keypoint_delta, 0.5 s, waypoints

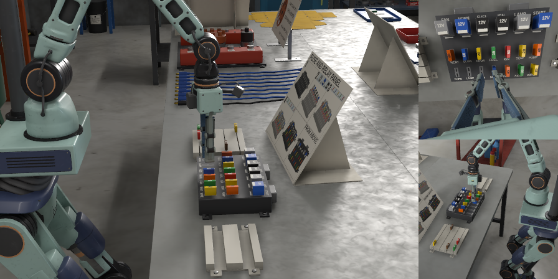R -20 651 1618, -1 100 0, 24 1 -97, 23. Base. Camera 1558, -1 36 93, 100 3 0

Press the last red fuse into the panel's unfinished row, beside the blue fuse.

R484498659481501484525500511
